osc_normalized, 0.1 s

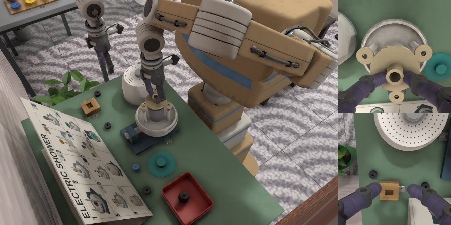R 368 -208 187, 0 0 -100, 1 100 0, 33, tips 0 -25 146, 0 24 147. L 299 -4 177, 0 0 -100, 1 100 0, 15, tips 0 17 145, 0 -15 146. Base. Camera 565 477 831, -33 -49 -80, -83 56 0

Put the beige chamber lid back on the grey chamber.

[0.000, 0.000, 0.000, 0.000, 0.000, 0.000, 0.48, 0.000, 0.000, 0.000, 0.000, 0.000, 0.000, -0.001, -0.001, -0.007, 0.000, 0.000, 0.000, 1.00, 0.000, 0.000, 0.000, 0.000, 0.000, 0.000, 0.000, 0.000, 0.000]
